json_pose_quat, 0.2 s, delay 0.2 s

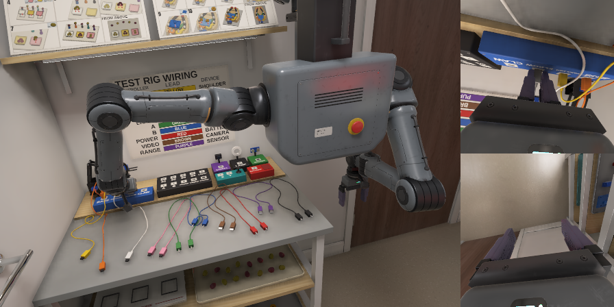R 175 -260 691, 0 0 -100, 0 100 0, 94. L 317 677 868, 79 2 -61, -3 100 0, 15. Base. Camera -727 391 1431, 90 -13 -41, -19 -98 -10
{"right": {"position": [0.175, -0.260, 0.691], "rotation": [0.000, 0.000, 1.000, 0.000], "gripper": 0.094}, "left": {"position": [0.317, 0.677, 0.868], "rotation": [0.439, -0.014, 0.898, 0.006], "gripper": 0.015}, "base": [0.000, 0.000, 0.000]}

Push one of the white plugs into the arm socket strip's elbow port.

{"left": {"position": [0.317, 0.676, 0.867], "rotation": [0.438, -0.015, 0.899, 0.004], "gripper": 0.028}}
